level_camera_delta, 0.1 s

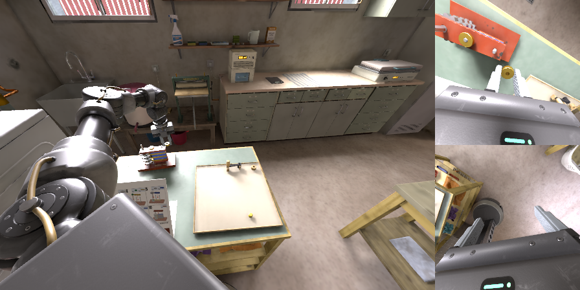R 613 339 -26, 0 100 0, 82 0 -57, 110. L -290 564 653, 0 100 0, 93 0 36, 26. Base. Head 35 41. Camera 1541, 0 66 75, 100 0 0

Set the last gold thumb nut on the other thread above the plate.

R501500500 L467497510501492500474 B500500500
